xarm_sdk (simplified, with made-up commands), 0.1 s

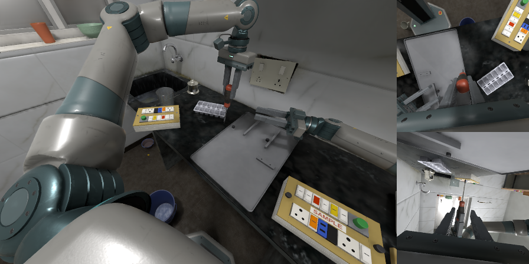R 655 81 1036, -17 99 0, -99 -17 -1, 46. L 635 222 1096, 0 0 -100, 27 96 0, 30. Base. Camera 125 45 1387, 59 39 -71, 55 -84 0
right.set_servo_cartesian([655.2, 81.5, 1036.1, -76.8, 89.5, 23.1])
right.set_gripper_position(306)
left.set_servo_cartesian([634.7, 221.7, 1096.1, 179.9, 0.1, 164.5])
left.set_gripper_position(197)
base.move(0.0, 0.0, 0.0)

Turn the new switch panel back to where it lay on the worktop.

right.set_servo_cartesian([655.2, 81.1, 1036.3, -74.2, 89.5, 25.7])
left.set_servo_cartesian([641.1, 159.6, 1093.5, 180.2, 0.3, 185.0])
left.set_gripper_position(131)
base.move(-0.1, 0.0, 0.0)
